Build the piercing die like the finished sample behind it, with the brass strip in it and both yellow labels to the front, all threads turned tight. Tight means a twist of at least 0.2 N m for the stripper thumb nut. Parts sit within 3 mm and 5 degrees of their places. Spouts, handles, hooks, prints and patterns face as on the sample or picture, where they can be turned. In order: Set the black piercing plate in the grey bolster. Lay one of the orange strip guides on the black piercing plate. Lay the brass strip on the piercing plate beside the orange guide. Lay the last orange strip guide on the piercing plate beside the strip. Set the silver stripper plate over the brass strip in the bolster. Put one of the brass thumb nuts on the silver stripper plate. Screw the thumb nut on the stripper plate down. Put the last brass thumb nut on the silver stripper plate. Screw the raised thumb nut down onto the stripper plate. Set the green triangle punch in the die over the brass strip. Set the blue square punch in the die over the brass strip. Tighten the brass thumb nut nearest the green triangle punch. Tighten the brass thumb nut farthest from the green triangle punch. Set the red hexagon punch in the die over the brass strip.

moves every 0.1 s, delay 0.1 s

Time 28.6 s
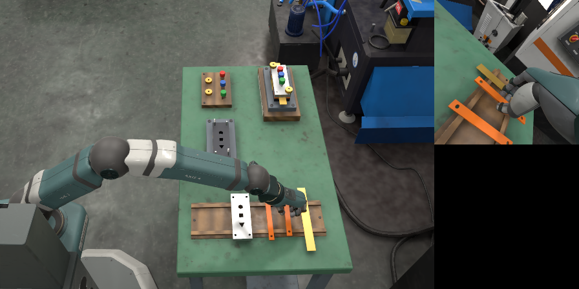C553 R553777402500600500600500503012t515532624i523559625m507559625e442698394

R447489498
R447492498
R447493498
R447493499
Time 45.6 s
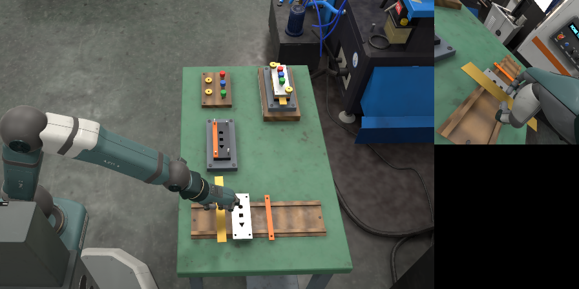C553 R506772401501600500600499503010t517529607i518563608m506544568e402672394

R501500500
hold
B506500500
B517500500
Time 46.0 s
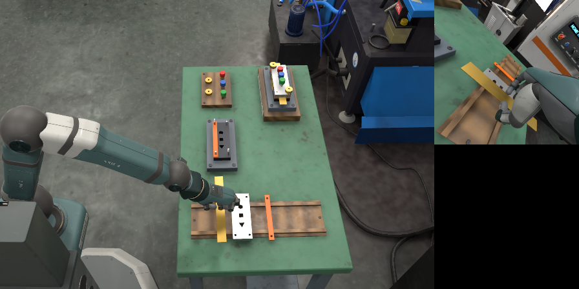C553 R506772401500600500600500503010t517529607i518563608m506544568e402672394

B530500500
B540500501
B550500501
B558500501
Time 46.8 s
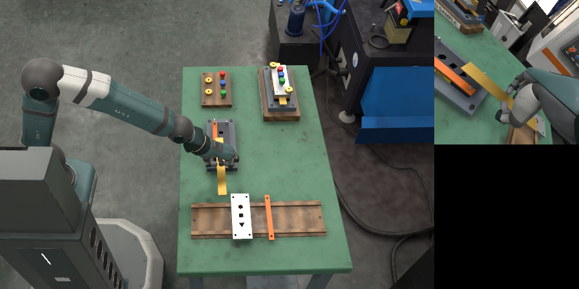C553 R506772441500600500600500503010t517529607i518563608m506544568e403672431

B563500501
B558500501
B549500501
B539500501
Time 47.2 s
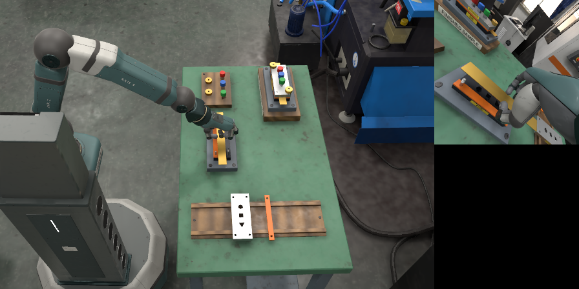C553 R507772467500600500600500503010t517529607i518563608m506544568e403672457

B528500501
B516500500
hold
hold
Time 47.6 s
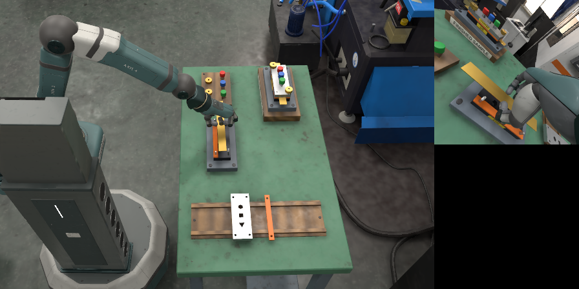C553 R507772478500600500600500504010t517529607i518563608m506544568e403672470

hold
hold
Rt501502498i500496499m500500499
hold
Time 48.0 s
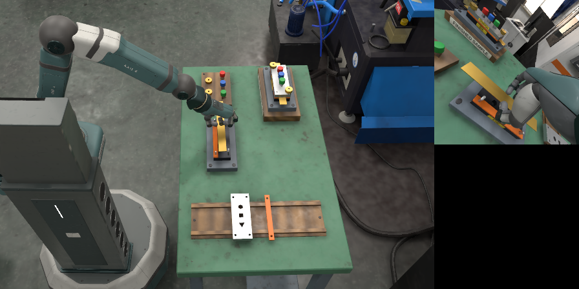C553 R507772477500600500600500504010t517529607i518563608m506544568e403672470

hold
R501501494499500502500
R501502489499501504500
R502503486499501505500
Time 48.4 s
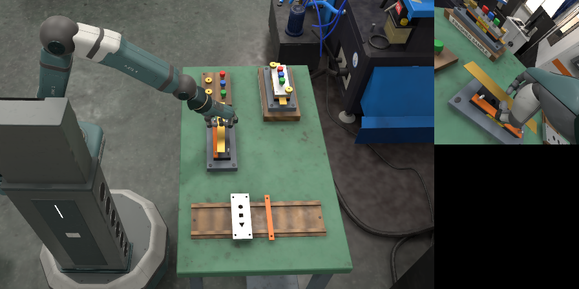C553 R507772476499600499600501503009t518529606i518564608m506544567e404673470

R502503486499501505500
R501506490499501505500
R501510494499500506500
R501512498500500506500
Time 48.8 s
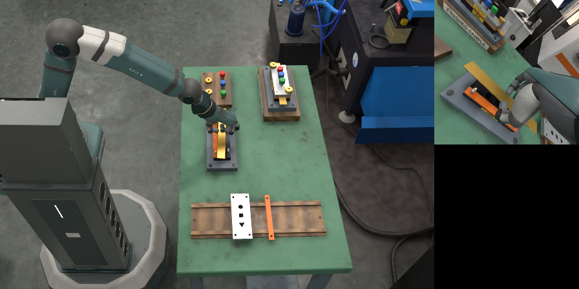C553 R507774471491600498600509502009t518529606i518564608m506544567e407674469

R501513499500500506500
R501511500500500506500
R500509500500500505500
R500505500
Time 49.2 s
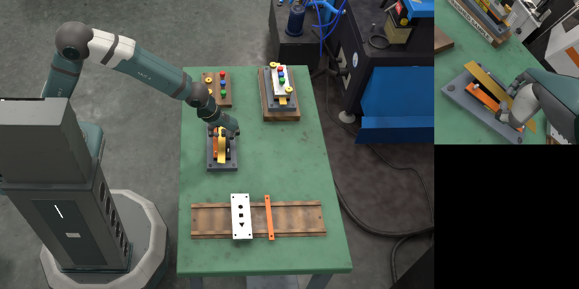C553 R507779471482598498598518502009t518529606i518564608m506544567e412676469

R500502500
hold
hold
R500500500500499500500
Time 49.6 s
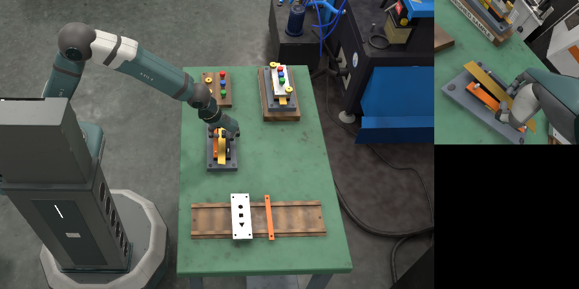C553 R507780471481598498598519502009t518529606i518564608m506544567e414676469

R500500500499499500500t499501499i501496498
R500501500499498499500
hold
R500501500499499499500
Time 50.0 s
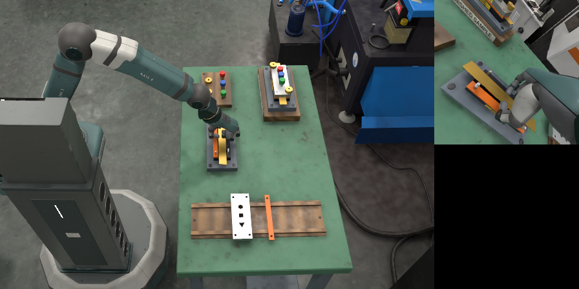C553 R507781471482598496598518504010t518529606i518564608m506544567e414676469

R501501500499498499500
R500501500499498499500
R500502500499499499500t500501499i500497499
Ri500499500
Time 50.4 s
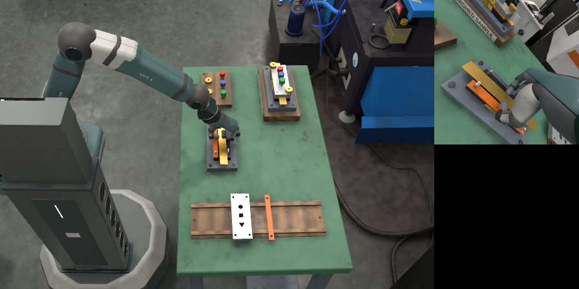C553 R508781471484599495598517506010t518529607i518563608m506544567e414676469

Rt500499500i500501500
Rt500496501i500504501
R500501500t499494500i499506500
Rt499495500i499509501m500500503
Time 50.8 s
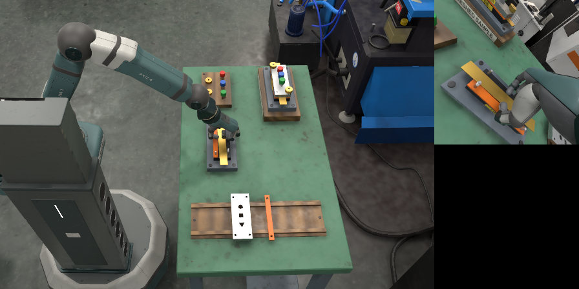C553 R508781471484599495599516506013t518526607i518564607m506544567e414676469

Ri498509500m500500505
Ri499508501m500500505
Ri499506501m500500504
hold
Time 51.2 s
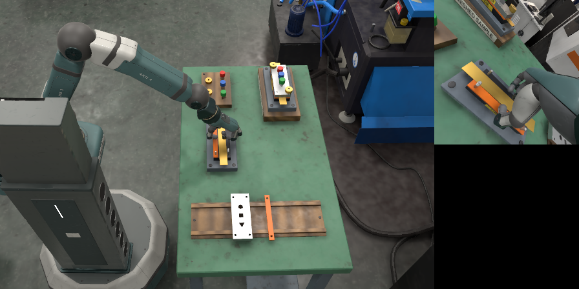C553 R508781471484599495599516506020t517522607i517572607m506544572e414676469

hold
R498501500i499502502
R495501499
R494501499i500500502
R493501499
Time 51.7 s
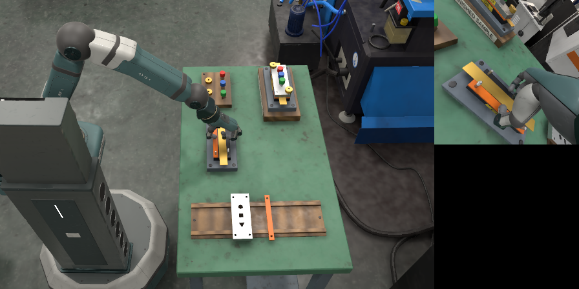C553 R507781471484599495599516506022t517522607i516575608m506544574e413676469

R493501500i500498501
R494501500i500498501
R496501500
Ri500498500
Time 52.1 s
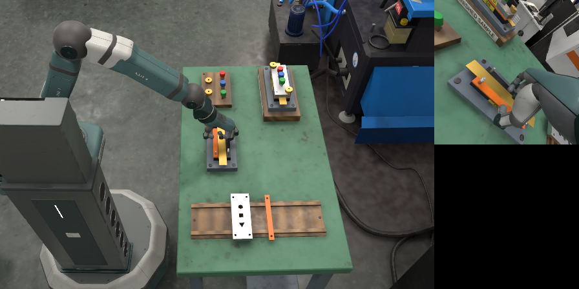C553 R504781471484599495599516506021t517522607i516573608m506544574e411675469

hold
Ri500497499
R499500500500500500500
R501496500500501499500
R504490499501502497500i500496499
R507482499502504493500
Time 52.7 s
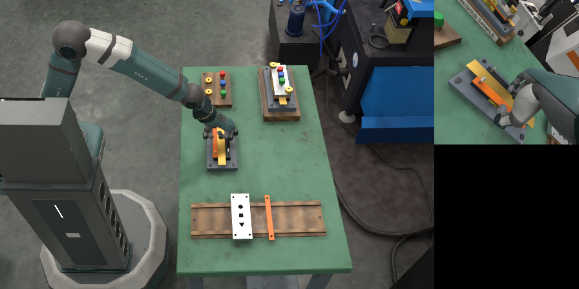C553 R505780471485599495599516506020t517522607i516572608m506544574e410675469

R508478500503505490500i500500499
R507480500502504490500i500501500
R505485500502503492500
R503493500
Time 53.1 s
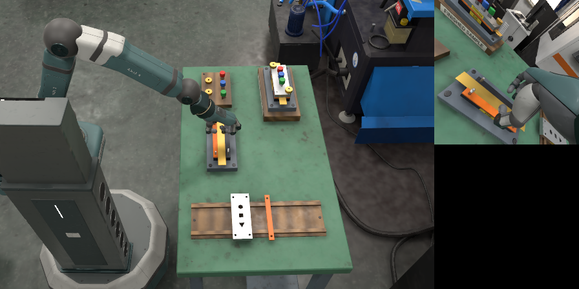C553 R508772471496600499600504500019t517522607i517570607m506544574e405673469

R501498500i500501500
hold
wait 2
Rt501498504i500503506m500500505
Rt501490513i501514515m499504522
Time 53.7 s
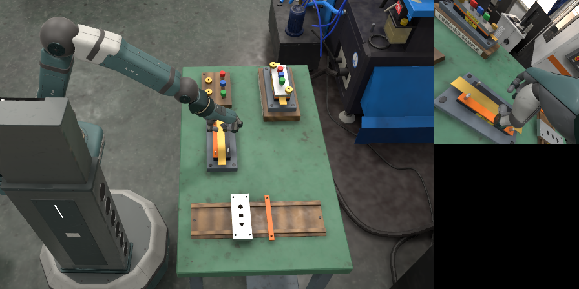C553 R509770471500600500600500499020t517522607i517571608m506544574e404673469

Rt502477516i503526516m498527543
Rt498470511i504526509m500552543
Rt498477504i506518502m501555526
Rt498489499m502533506
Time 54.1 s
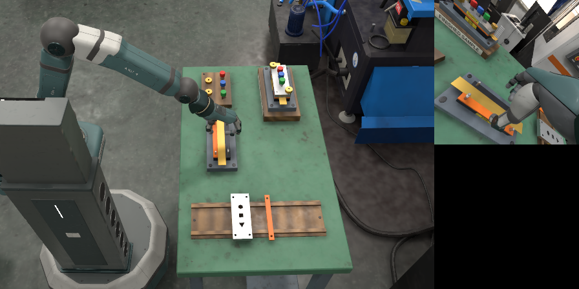C553 R509770471500600500600500499068t518500624i519598625m504568618e404673469

Rt499496499i503503500m501517500
hold
Rt499503501i500497501m500497500
R510500501t500516501i500487501m500488500
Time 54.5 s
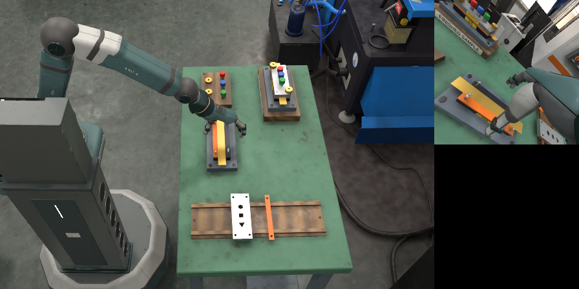C553 R509770471500600500600500499096t515488623i524605625m506605625e404673469

R523501504t500511501m500488500
R539503507500499500500t500511500i500491499m500488500
R549503509500498500500t500510499i500492499m500488500
R553503509500498500500t500511500i500489500m500488500
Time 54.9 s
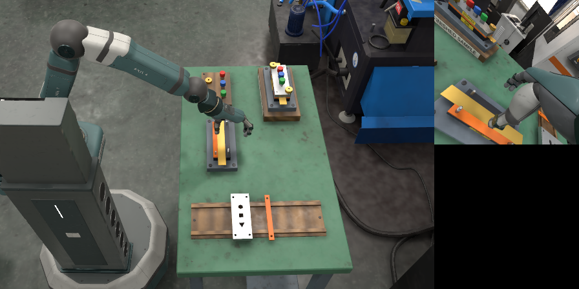C553 R518771472500600500600500499075t515501625i523591626m506592625e412676469

R553503509500498499500t500512500i500488500m500488500
R544503508t500512500i500488500m500488500
R532502506500499499500t500510500i500488500m500488500
R518500504t500509500i500489500m500495500
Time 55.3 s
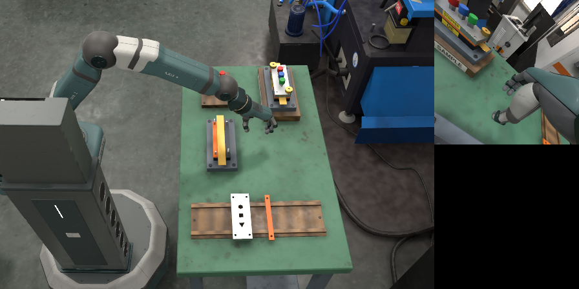C553 R539772476499600500600501502046t515516624i523578625m506576625e429685470

Rt500508500i500495500m500495500
Rt500503500i500497500
Rm500499500
R500500500t500501500m500499500
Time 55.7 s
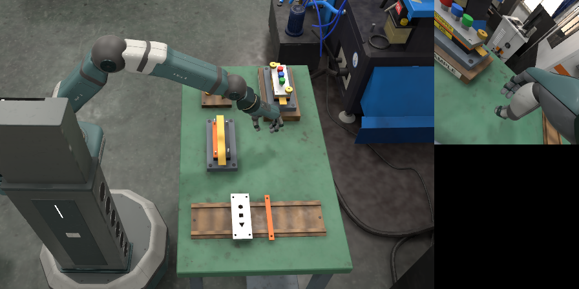C553 R543772477500600500600500503028t515525625i523568626m506568625e432688471

Rt500505499i500497499m500497499 B496500500
Rt500501500i500499500m500499500 B487500500
Rt500501500 B475500500
Ri500501500 B463500499
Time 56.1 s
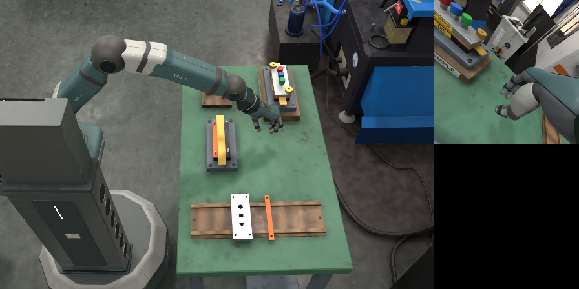C553 R543772476500600500600500503024t515527624i523566625m506566625e432688469

B452500499
B443500499
B438500499
B434500499
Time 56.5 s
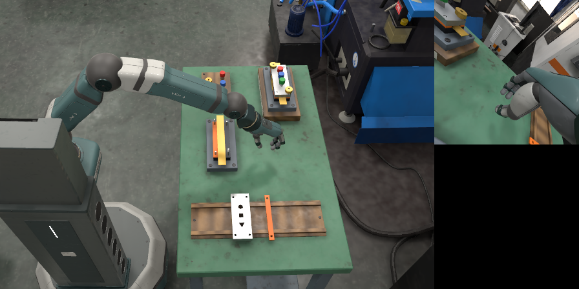C553 R543772456500600500600500502025t515527624i524567625m506567625e432688450

B432500499
B433500500
B437500500
B442500499
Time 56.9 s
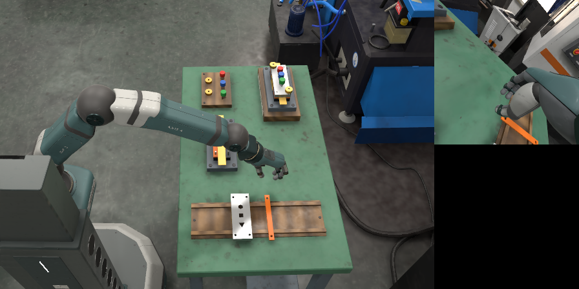C553 R543772424500600500600500502025t515527624i524567625m506567625e432688415

B450500499
B459500499
B470500500
B481500500
